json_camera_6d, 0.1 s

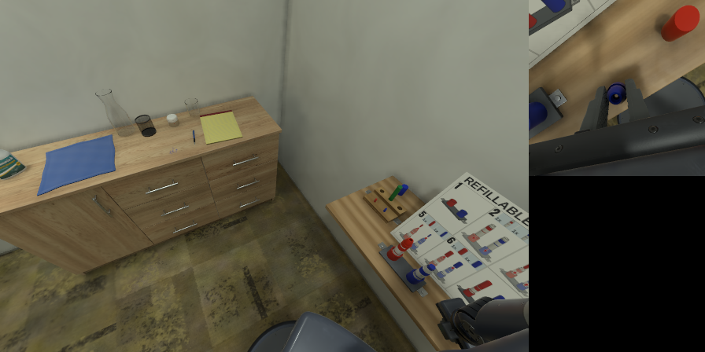R 487 405 563, 32 59 74, 13 74 -65, 24. Base. Camera 732, 0 -66 -75
{"arm": {"position": [0.487, 0.405, 0.563], "rotation": [0.940, -0.303, -0.157, 0.131, 0.745, -0.655], "gripper": 0.024}, "base": [0.000, 0.000, 0.000]}

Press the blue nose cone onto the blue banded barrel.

{"arm": {"position": [0.484, 0.384, 0.560], "rotation": [0.932, -0.340, -0.125, 0.183, 0.738, -0.649], "gripper": 0.000}, "base": [0.000, 0.000, 0.000]}
